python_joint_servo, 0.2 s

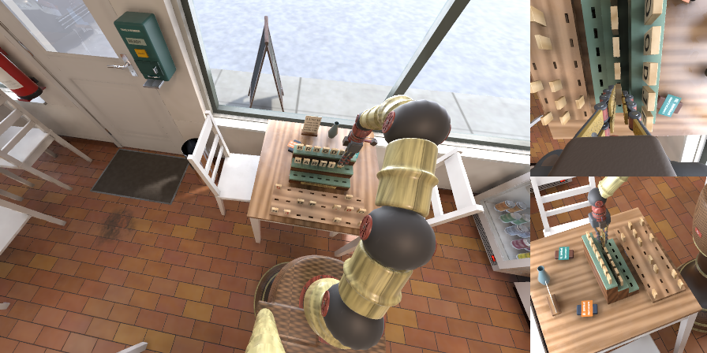R joints 8 38 23 74 0 45 -99, 699 -98 912, -1 0 -100, 100 0 -1, 11. Torso joints 282. Base. Camera 47 202 1757, 50 9 -86, 18 -98 0
arm.servo_j([0.147, 0.664, 0.408, 1.295, 0.003, 0.781, -1.723])
arm.gripper.move(0.011)
torso.move(0.282)
base.move(0.000, 0.000, 0.000)

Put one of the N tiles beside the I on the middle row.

arm.servo_j([0.147, 0.673, 0.410, 1.289, 0.003, 0.774, -1.722])
arm.gripper.move(0.000)
